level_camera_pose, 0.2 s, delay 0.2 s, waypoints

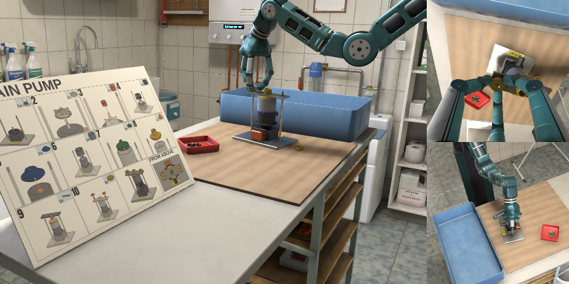R 130 194 1267, 0 100 0, 60 0 -80, 24, tips 0 -21 153, 17 10 153, -18 10 153. Base. Camera 371, 1 29 96, 100 -2 0
R533549567500600500560500420024t500500500i500500500m500500500 B500500500

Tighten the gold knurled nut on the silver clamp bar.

R533549567500600499474499404008t500512494i487493493m514492492
